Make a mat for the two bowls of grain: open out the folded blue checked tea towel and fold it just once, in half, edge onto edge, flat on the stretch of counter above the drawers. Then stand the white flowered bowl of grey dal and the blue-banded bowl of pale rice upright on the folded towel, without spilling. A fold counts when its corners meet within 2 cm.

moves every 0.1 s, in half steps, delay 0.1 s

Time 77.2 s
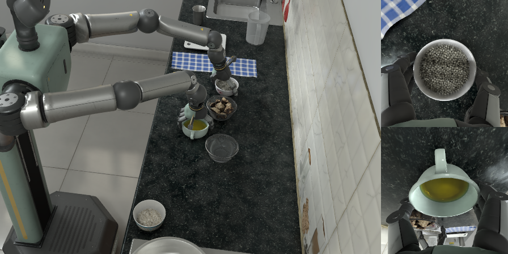C545 R526825587506595530402500520115t500431645i523560647m500565647r477561647e460735522 L563829657529593523562500421107t500564646i523440647m500439647r477440647e470742649

R495498497t500497501i500505500m500504500r500505500 Lt500494500i500505500m500504500r500504500
Rt500493500i500511500m500509500r500510500 Lt500507500i500504500m500499500r500504500
Rt500489497i500513499m500513498r500513499 Lt500501500i500501500m500501500r500501500
Rt500489495i500513497m500511496r500513497 Lt500493501i500504500m500506500r500504500
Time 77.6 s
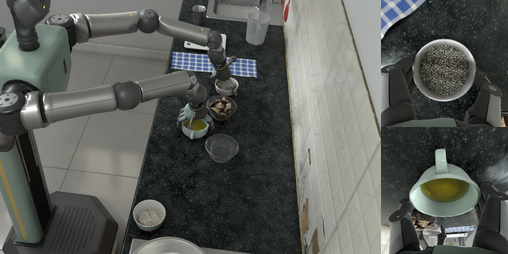C545 R526825587506595530402500520126t500426645i523569647m500572647r477569647e460735522 L563829657529593523562500421104t500564645i523446647m500443647r477447647e470742649

Rt500491495i500510496m500508495r500510496 Lt500482502i500506501m500509501r500506501
Rt500495497m500503497 Lt500483502r500506501
Rt500498499 Lt500482501i500511500m500513500r500509500
Lt500485501i500512500
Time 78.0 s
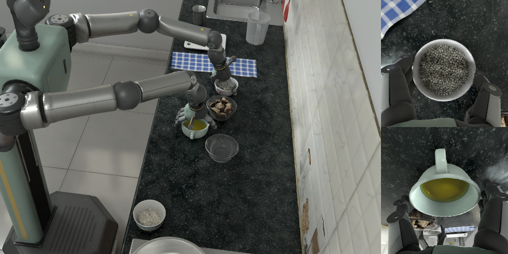C545 R526825587506595530402500520126t500418641i523580643m500581642r477580643e460735522 L563829657529593523562500421098t500559646i523446647m500443647r477448647e470742649

Lm500515500r500510500
Lm500514501
hold
hold
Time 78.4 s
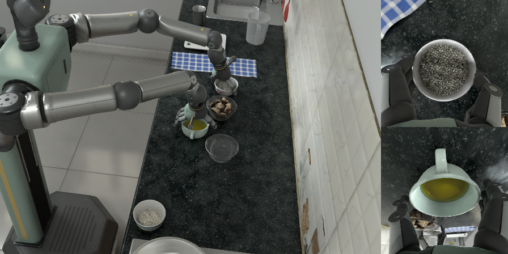C545 R526825587506595530402500520126t500417641i523581643m500581642r477581643e460735522 L563829657529593523562500421098t500559645i523447646m500444646r477449647e470742649

hold
R495498497
R494498494
hold
hold
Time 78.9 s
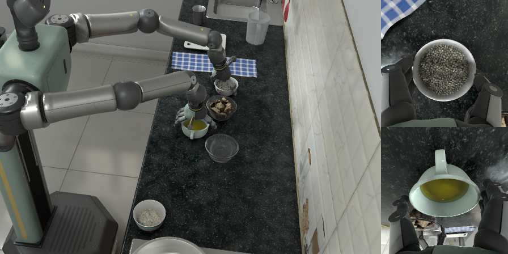C545 R526825586506595530402500520126t500417641i523581643m500581642r477581643e460735521 L563829657529593523562500421098t500559645i523447646m500444646r477449647e470742649

hold
R495480497m500501500 L494478499
R495458497t500499499i500501499r500501499 L494460499
R496438495i500502499m500501499 L494450503
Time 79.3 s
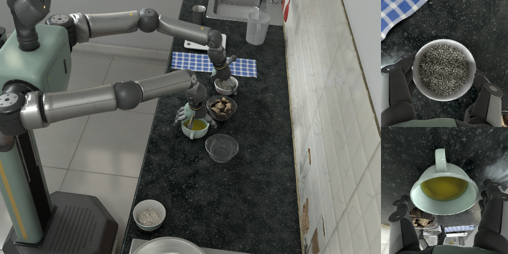C545 R526822586506595530402500520126t500417641i523581643m500581642r477581643e460734521 L563827657529593523562500421098t500559645i523447646m500444646r477449647e470741649

R493428492 L488452509
R491426479500502500500t500498499m500501499r500502499 L480460523
R486432463 L473472537500502500500
R483442436500504500500m500501500 L467484552t500483501i500512500
